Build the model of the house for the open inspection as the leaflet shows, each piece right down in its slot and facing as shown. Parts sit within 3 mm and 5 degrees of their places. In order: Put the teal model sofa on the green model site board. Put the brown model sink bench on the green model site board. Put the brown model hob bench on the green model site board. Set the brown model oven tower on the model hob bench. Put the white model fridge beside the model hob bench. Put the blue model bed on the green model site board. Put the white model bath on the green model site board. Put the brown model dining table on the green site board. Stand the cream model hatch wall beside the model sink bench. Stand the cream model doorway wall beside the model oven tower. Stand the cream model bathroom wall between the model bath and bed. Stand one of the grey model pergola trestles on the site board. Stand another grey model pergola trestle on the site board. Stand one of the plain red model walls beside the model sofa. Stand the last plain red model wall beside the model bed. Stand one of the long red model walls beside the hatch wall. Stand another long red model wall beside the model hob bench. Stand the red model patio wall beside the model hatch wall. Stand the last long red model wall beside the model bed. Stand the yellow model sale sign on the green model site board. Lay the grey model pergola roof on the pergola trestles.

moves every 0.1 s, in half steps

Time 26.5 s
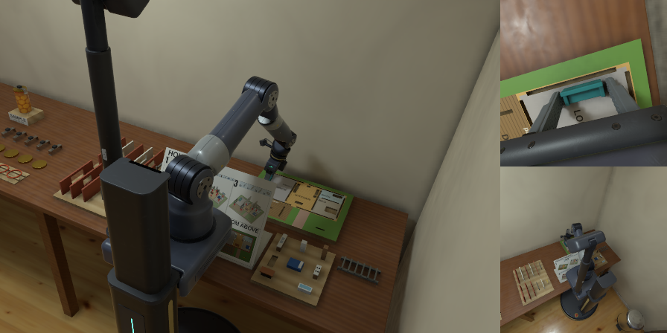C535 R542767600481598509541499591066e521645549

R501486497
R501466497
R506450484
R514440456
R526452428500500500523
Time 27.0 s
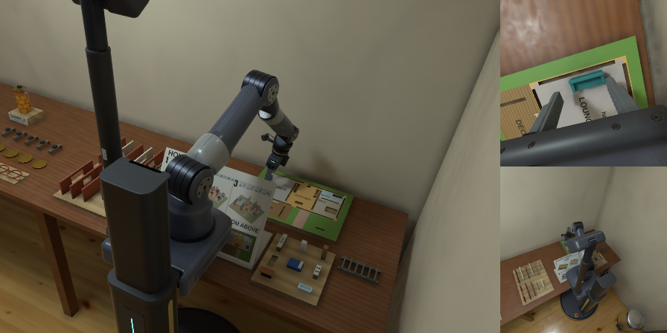C535 R543757595482598510541499591066e520636544

R535476410
R540494402
R541498401
R543498400
R543500400
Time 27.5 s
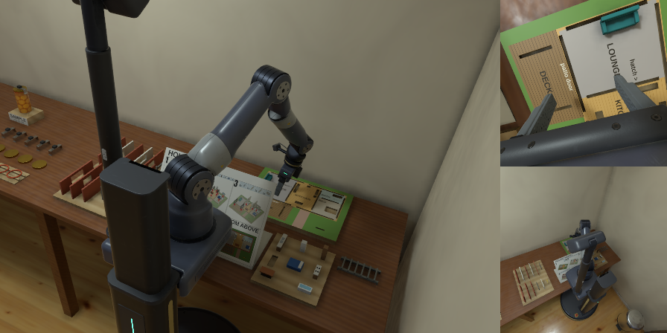C535 R554754570482598510541499591089e528628531

R539500400
R535498397
R528498396
R518498394
R505498394
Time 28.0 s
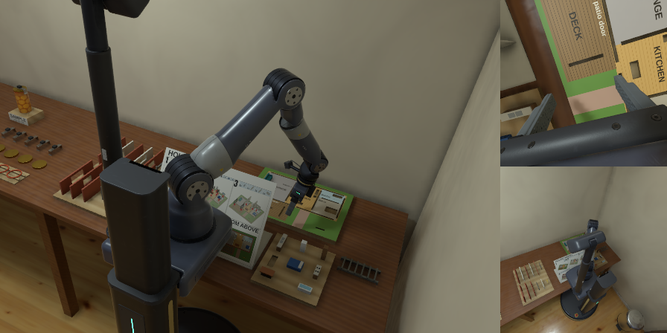C535 R562754541482598510541499591089e535624515

R492500393
R477500396
R464500400
R460504415
R459512433
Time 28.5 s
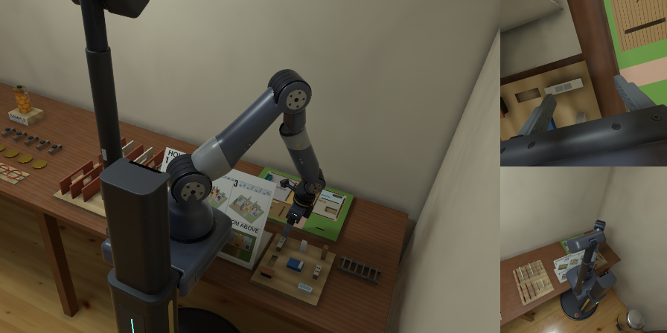C535 R555755515482598510541499591089e537619500

R470518455
R483522477
R494518492
hold
R500502500
